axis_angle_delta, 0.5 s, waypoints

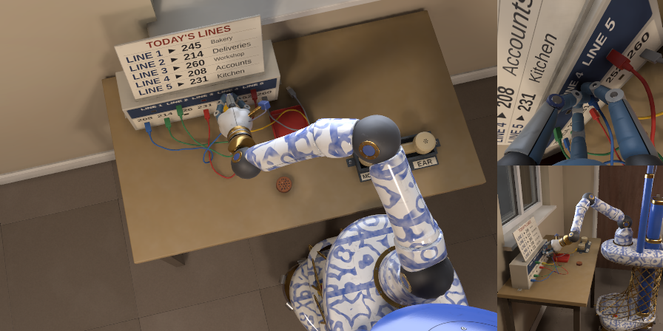R 611 327 137, 87 0 -49, -49 0 -87, 3, tips 0 10 139, 11 4 147, -8 -1 145. Base. Camera 76 387 1510, 24 -5 -97, -23 -97 -1

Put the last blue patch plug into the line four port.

position: 0.0 0.0 -0.2; rotation: 0.08 0.18 -0.98 0.4; gripper: 1.0; thumb: 0.0 -2.5 0.8; index: 0.5 0.5 0.0; middle: -0.8 0.8 0.2
base: 0.0 0.0 0.0
